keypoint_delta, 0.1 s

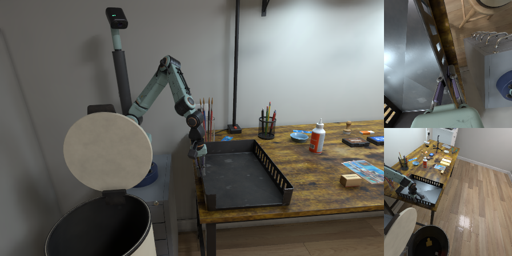R 14 428 665, 7 100 1, -100 7 -6, 3. Camera 458, -2 36 93, 100 4 0

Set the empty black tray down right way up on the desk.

R499500499524498503480502501
